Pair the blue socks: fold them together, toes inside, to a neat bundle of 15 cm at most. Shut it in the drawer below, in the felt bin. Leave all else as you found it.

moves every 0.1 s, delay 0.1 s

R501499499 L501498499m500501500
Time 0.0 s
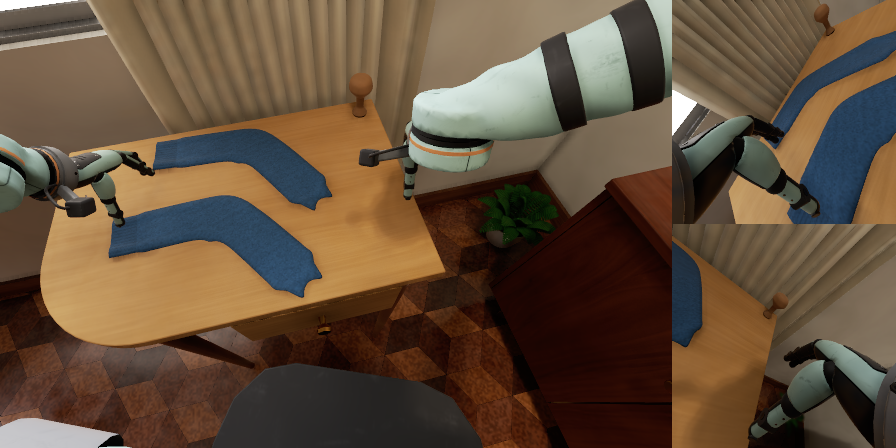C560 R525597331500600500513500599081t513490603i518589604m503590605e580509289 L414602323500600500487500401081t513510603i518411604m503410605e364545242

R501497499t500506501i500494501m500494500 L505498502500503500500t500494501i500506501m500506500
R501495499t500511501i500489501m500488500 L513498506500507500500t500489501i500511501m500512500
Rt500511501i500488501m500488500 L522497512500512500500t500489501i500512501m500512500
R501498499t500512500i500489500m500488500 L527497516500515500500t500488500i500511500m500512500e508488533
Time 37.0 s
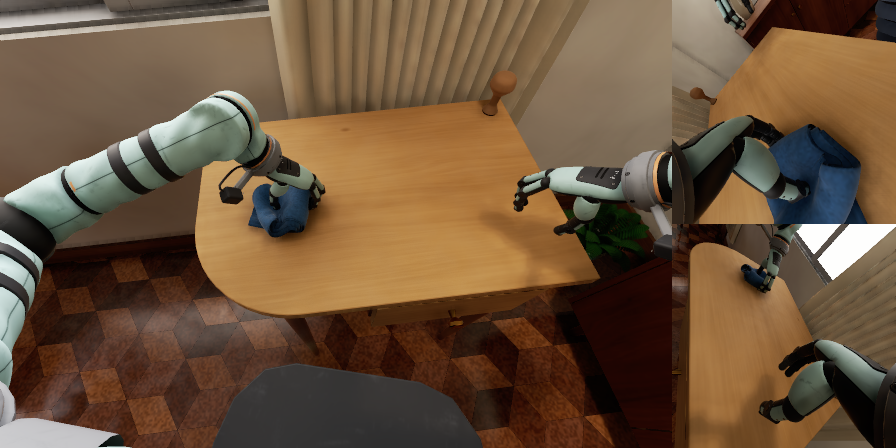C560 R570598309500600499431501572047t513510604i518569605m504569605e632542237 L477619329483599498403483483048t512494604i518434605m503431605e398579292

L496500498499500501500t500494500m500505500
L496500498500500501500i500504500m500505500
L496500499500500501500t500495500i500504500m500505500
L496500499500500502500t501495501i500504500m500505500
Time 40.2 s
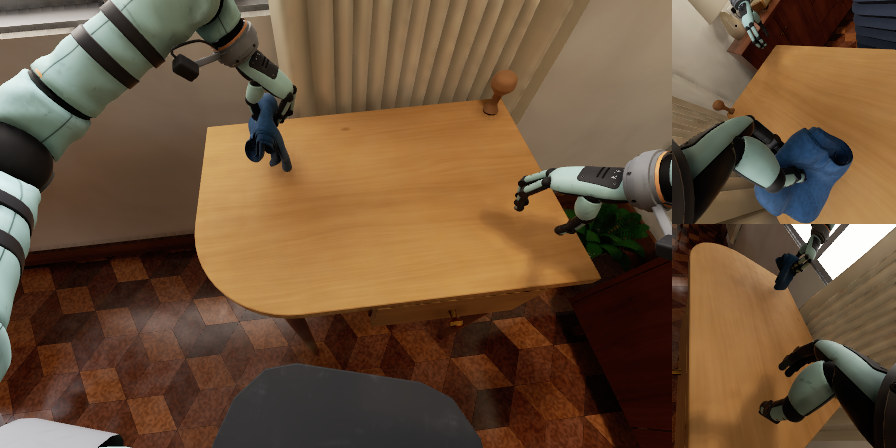C560 R570598309500600499431501572047t513510604i518569605m504569605e632542237 L469592352479598501402479504009t515482605i518460605m503461606e406560304

hold
hold
B498498500
B491493500
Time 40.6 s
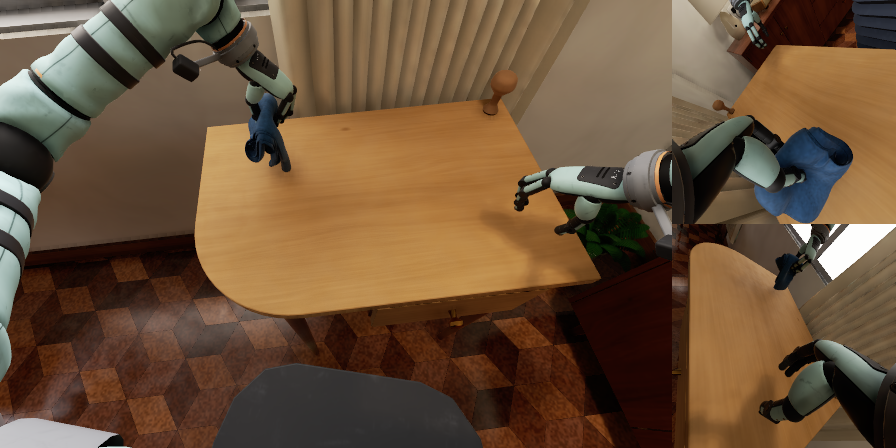C560 R570598309500600499431501572047t513510604i518569605m504569605e632542237 L469592352479598501402479504009t515482605i518460605m503461606e406560304

B481485500
B472477500
B465471500
B458466500
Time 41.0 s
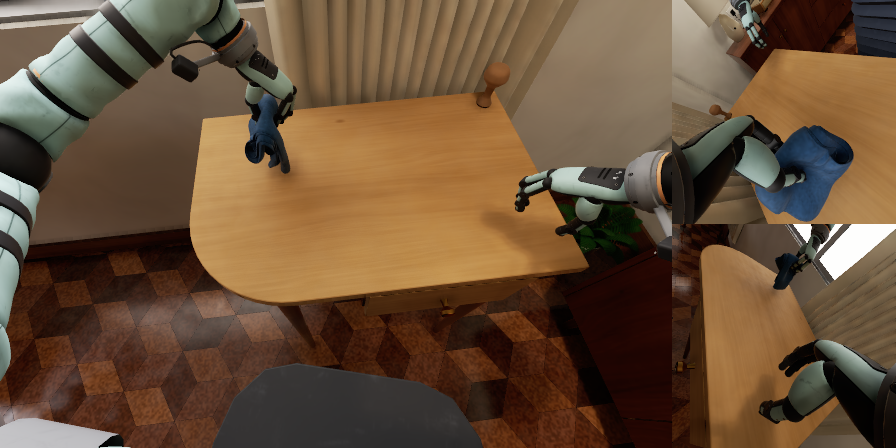C560 R571598308501600499431501572047t513510604i518569605m504569605e633541234 L470592351480598500402480504009t515482605i518460605m503461606e407560302

B453462500
R500499500 B452460500
B452460500
B453461500
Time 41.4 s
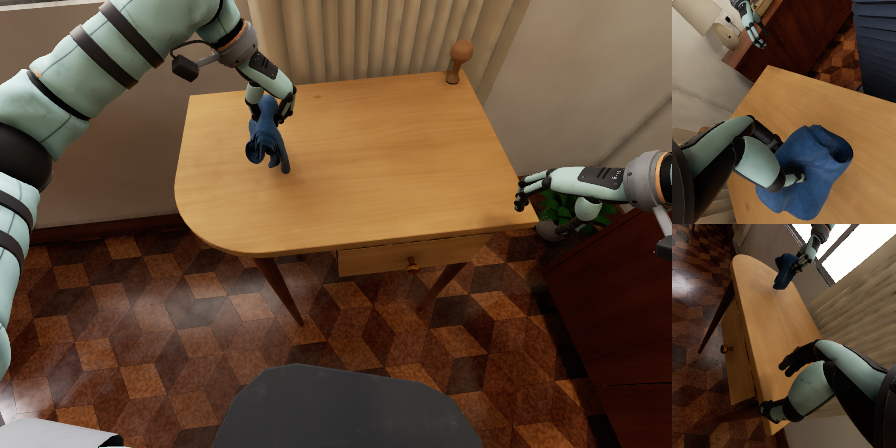C560 R570598309500600499430501572047t513510604i518569605m504569605e632542236 L469591352479598501402479504009t515482605i518460605m503461606e406560304

B457465500
B464470500
R498499501500500500500 B471476500
B480483500
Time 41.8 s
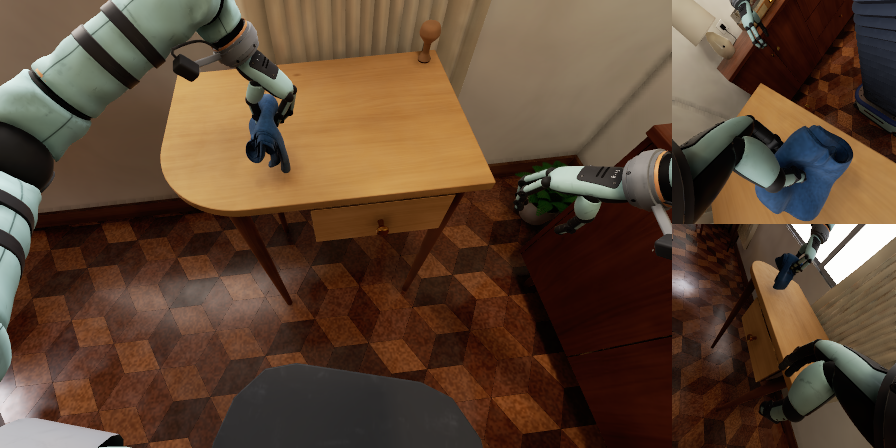C560 R570598310500600500431500572047t513510604i518569605m504569605e631542238 L469591352479598501402479504009t515482605i518460605m503461606e405560306

B490492500
hold
hold
hold
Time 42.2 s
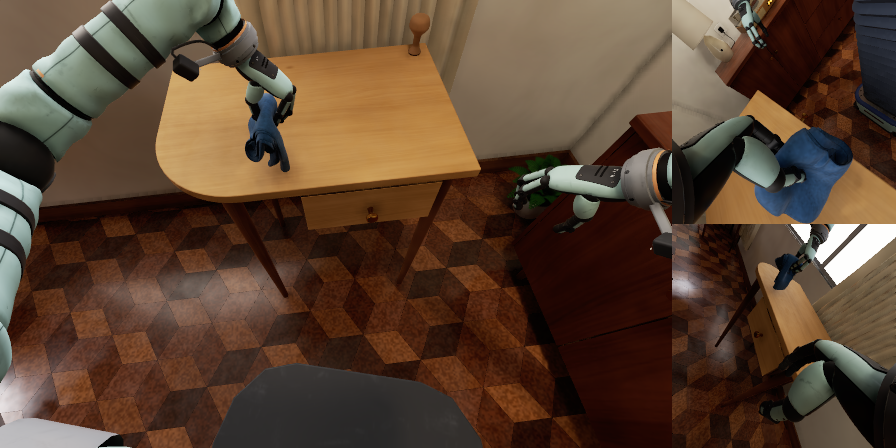C560 R570598310500600499431500572047t513510604i518569605m504569605e631543238 L469592353479598501402479504009t515482605i518460605m503461606e405560306

hold
hold
hold
hold
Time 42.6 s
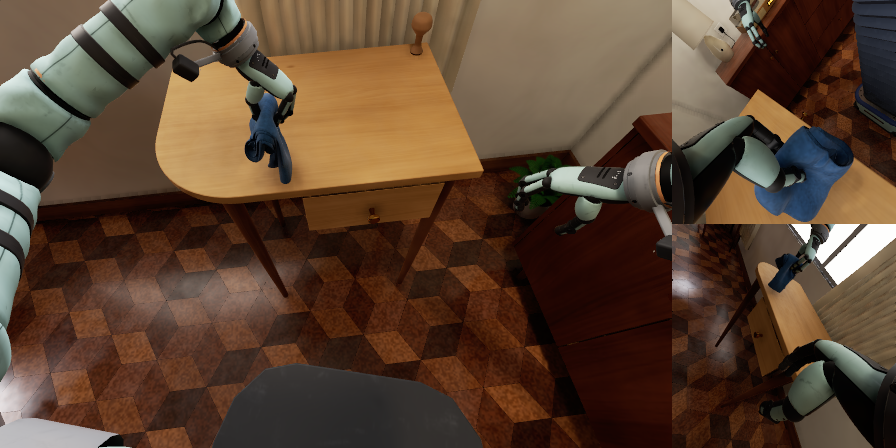C560 R571598309500600499431500572047t513510604i518569605m504569605e632542236 L470591352479598501402479504009t515482605i518460605m503461606e406560305

hold
hold
hold
hold
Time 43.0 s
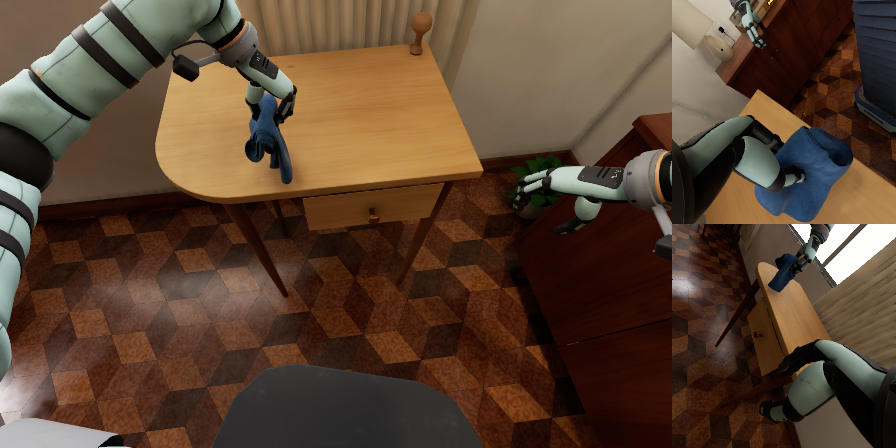C560 R571598309500600499431500572047t513510604i518569605m504569605e632542236 L470592352479598501402479504009t515482605i518459605m503461606e406560304

hold
hold
R494502501503498499500
R489506502506496498500
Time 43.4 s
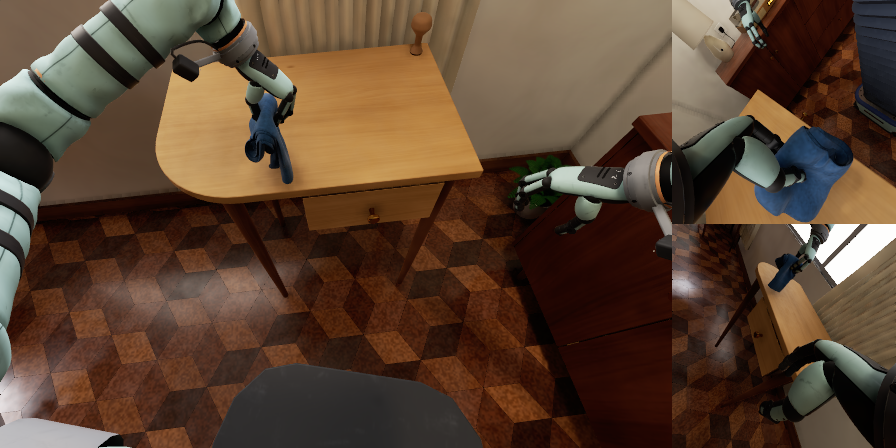C560 R570598309500600500430500572047t513510604i518569605m504569605e632543237 L469592352479598501402479504009t515482605i518459605m503461606e406560305

R483511503509493497500
R479514504512491496500
R477516505514490495500
R475517506514490495500
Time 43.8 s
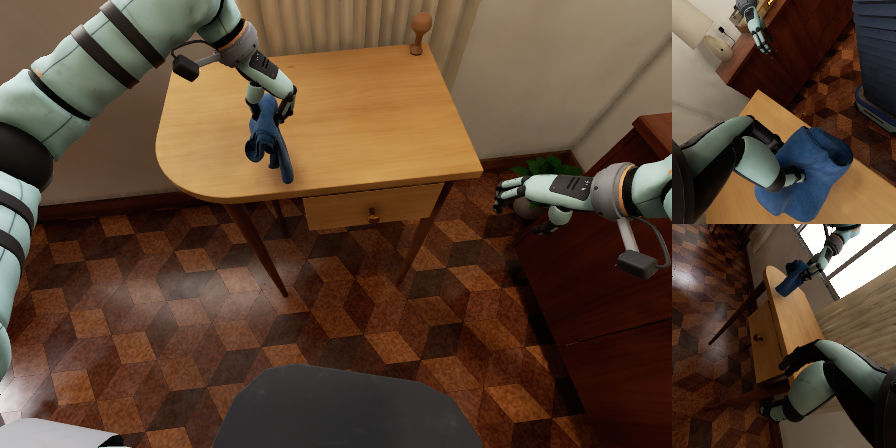C560 R564603311504599512424495564047t513510604i518569605m504569605e631549240 L470592352479598501402479504009t515482605i518459605m503461606e406560304

R475518506514490495500
R476517505514490495500
R476517505514490495500
R476518506514489495500
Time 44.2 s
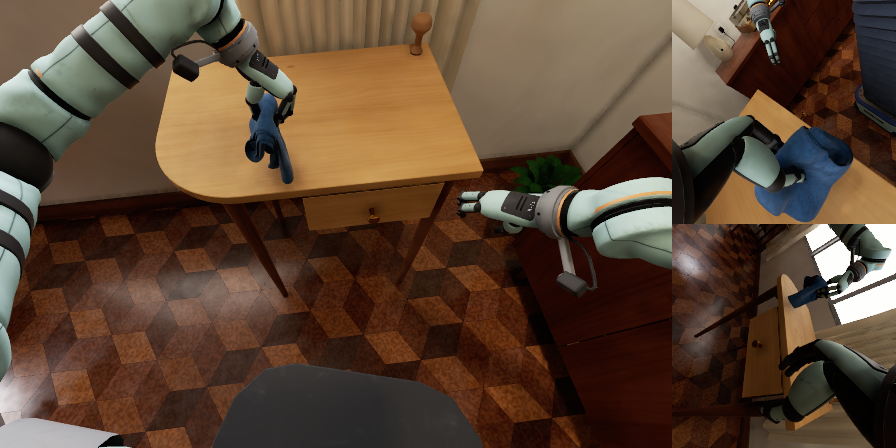C560 R554611315507594534414489550047t513510604i518569605m504569605e628563245 L470592352479598501402479504009t515482605i518459605m503461606e406560304

R476518506514489495500
R476518505515490495500
R476518505515490495500
R476518505514490495500
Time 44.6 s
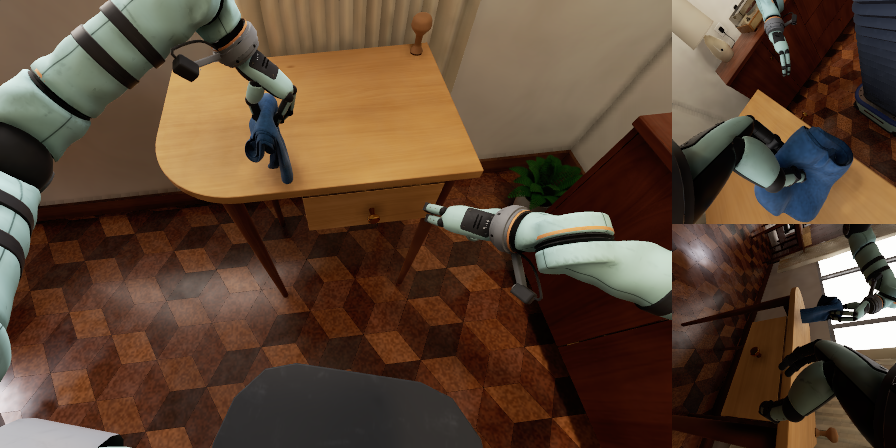C560 R543619319507584554406487532047t513510604i518569605m504569605e622578247 L470592352479598501402479504009t515482605i518459605m503461606e406560304

R477518506514490495500
R477518506514489495500
R477518506514489495500
R478518507514490496500
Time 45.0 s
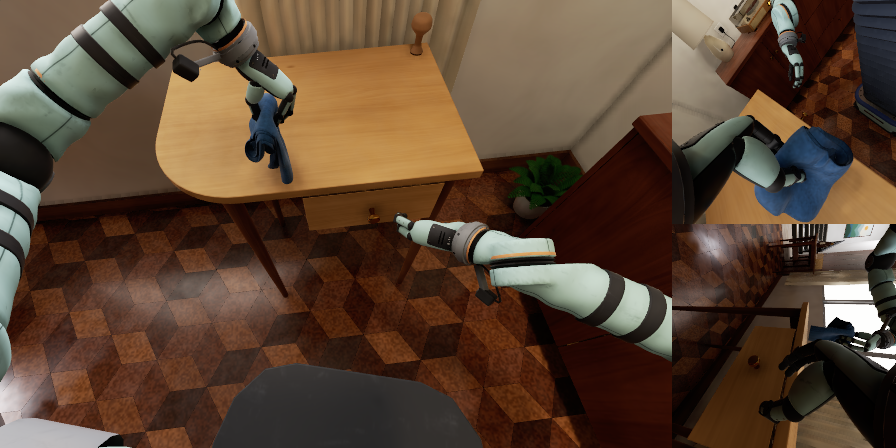C560 R533628322503570571402489514047t513510604i518569605m504569605e614589248 L470592352479598501402479504009t515482605i518459605m503461606e406560304

R479517507514490496500
R481516507514490495500
R484515507513490495500
R487513508511491496500
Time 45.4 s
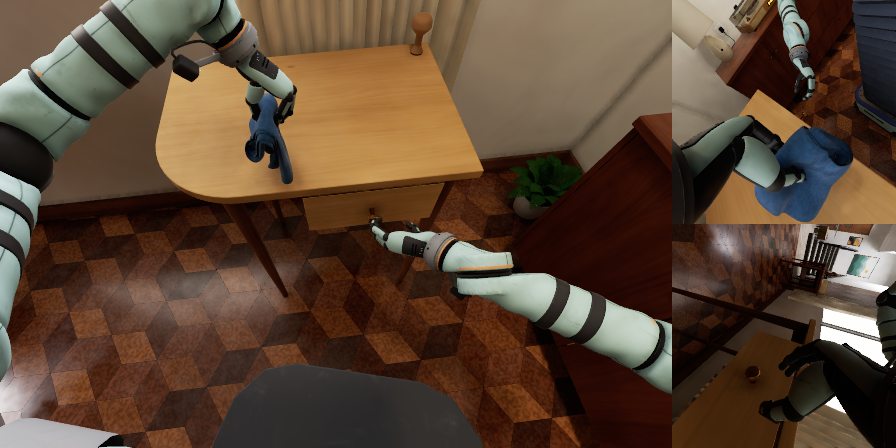C560 R523635326495553585400495497047t513510604i518569605m504569605e607597250 L470592352479598501402479504009t515482605i518459605m503461606e406560304

R489511510507495498500
R490510512503498499500
R492510514
R494509515
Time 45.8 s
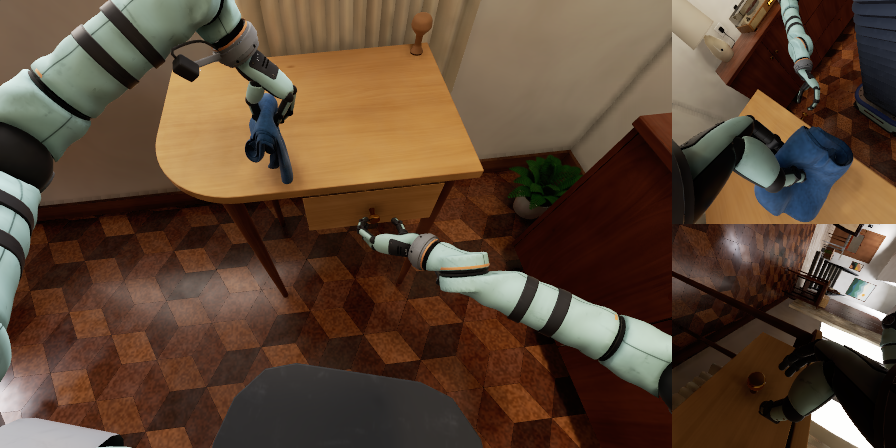C560 R517641331489543589401500488047t513510604i518569605m504569605e601600253 L470592352479598501402479504009t515482605i518459605m503461606e406560304

R496508516
R497508518
R498508518
R499506515
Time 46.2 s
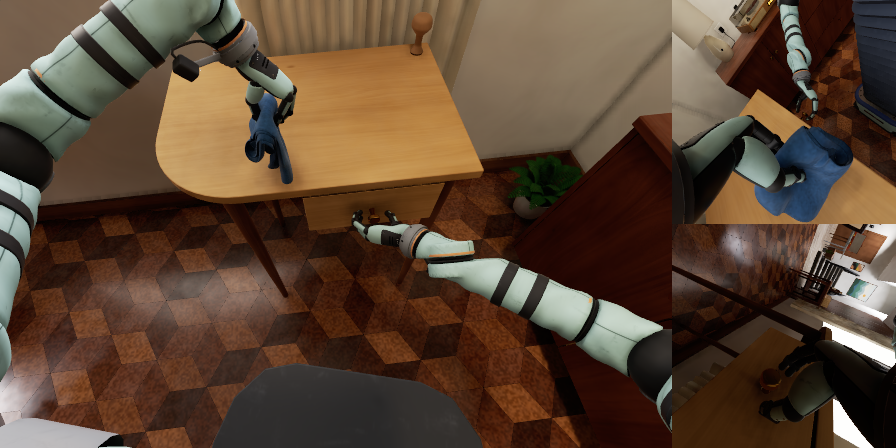C560 R515646339489543589401500488047t513510604i518569605m504569605e595601258 L470592352479598501402479504009t515482605i518459605m503461606e406560304

R501504512
Rm499502503
Rm499502504
hold
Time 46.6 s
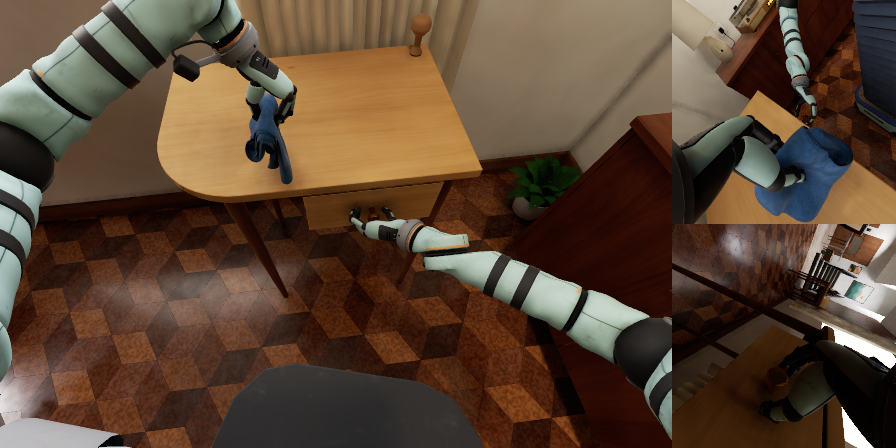C560 R514647343487543589401499486046t513510604i518569605m504567602e593601263 L470591353479598501402479504009t515482605i518459605m503461606e407560306

Rt500501501m499503505
R502502510
R502502510m500504506
R502503506m500505506
R503503502t499501500m499506506
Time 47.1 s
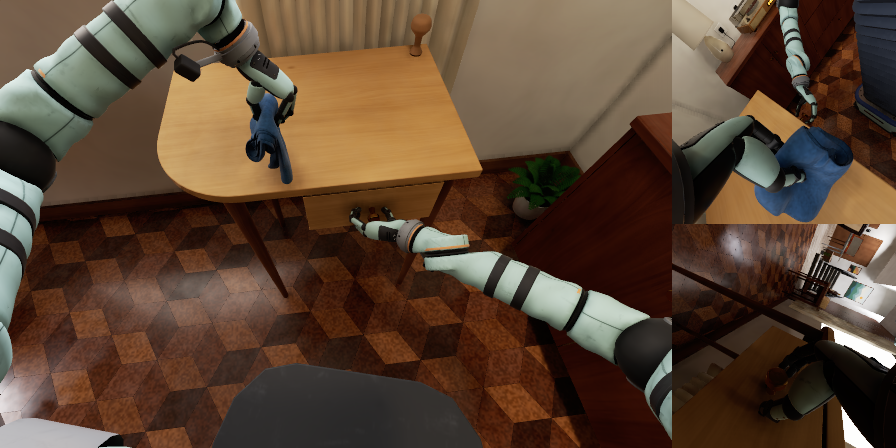C560 R514647342487543589401499486045t513510605i518569605m503566603e593601263 L470592353479598501402479504009t515482605i518459605m503461606e407560306

R503502498
R502501496m499506503
R500500496m500505502
Rm500504500
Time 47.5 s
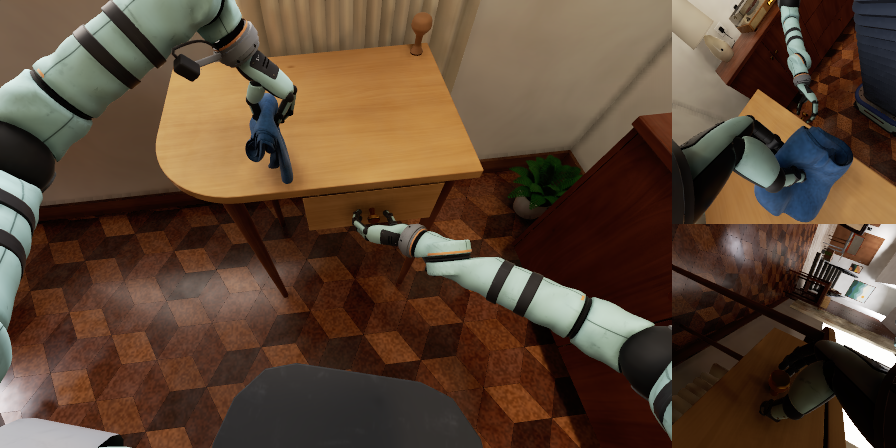C560 R515648339488543589401500487046t512510605i518569605m503570608e594602258 L470592352479598501402479504009t515482605i518459605m503461606e406560305

Rm500502499
Rm500497497
hold
Rt500499500m501497498
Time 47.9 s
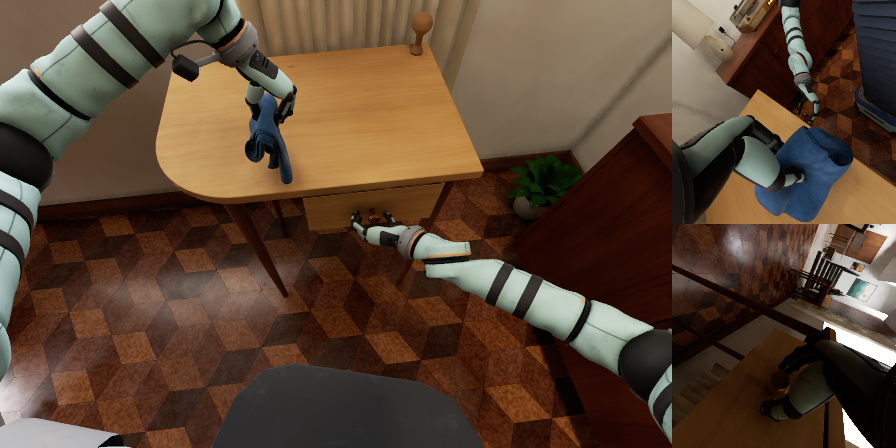C560 R515648339489544589401500488047t512511605i518569605m503572607e594602258 L470592352479598501402479504009t515482605i518459605m503461606e406560304

R501499499
R502499498
hold
hold
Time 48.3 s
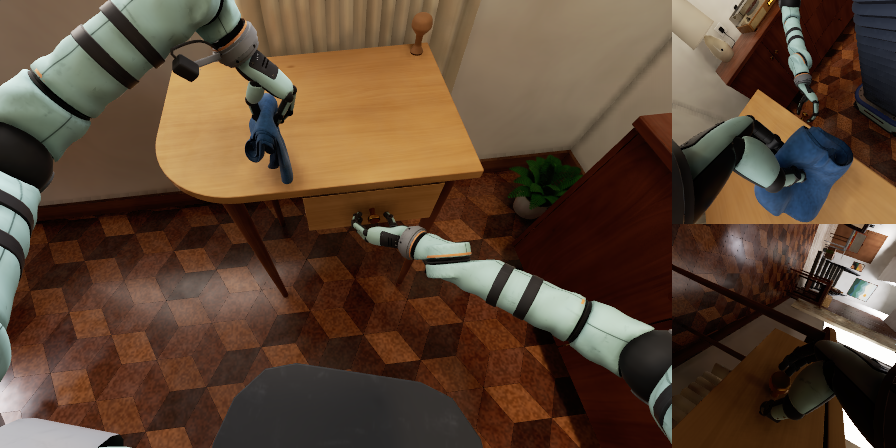C560 R516648339489544589401500488046t512510605i518569605m504569605e594602257 L470592352479598501402479504009t515482605i518459605m503461606e406560304

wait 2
Rt501504500i500495500m500495500
hold
Rt500504500i500495500m500495500
Rt500504500i500495500m500495500
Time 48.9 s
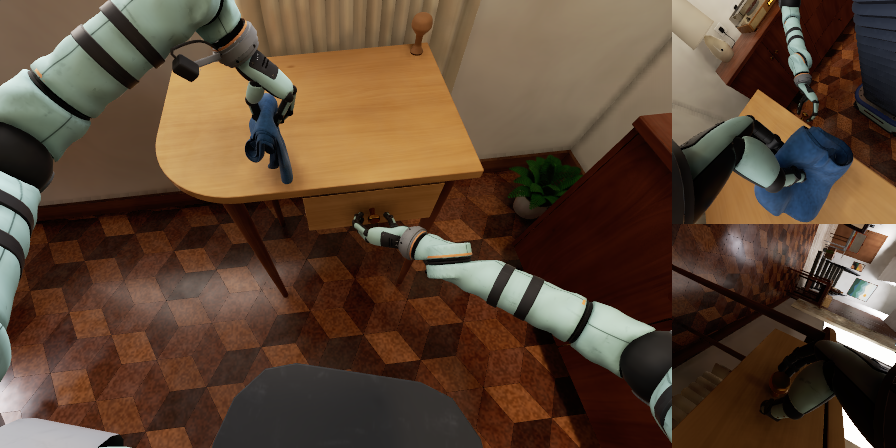C560 R516648338489544589401500488041t513512605i518565605m504566605e595602257 L470592352479598501402479504009t515482605i518459605m503461606e406560304

Rt500504500i500496500m500495500
Rt500505500i500496500m500495500
Rt500505500i500496500m500495500
Rt500505500i500496500m500495500
